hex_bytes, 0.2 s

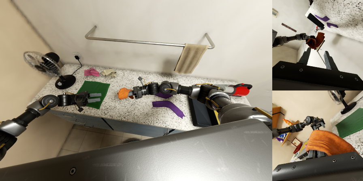R -86 519 327, -98 10 -18, -9 58 81, 4. L -254 534 318, 98 9 17, -20 34 92, 45. Base. Head -10 55. Camera 1039, 0 82 57, 100 0 0

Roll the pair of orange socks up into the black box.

7E98118017496FC74FFDF80080080080080080097C800800800800800
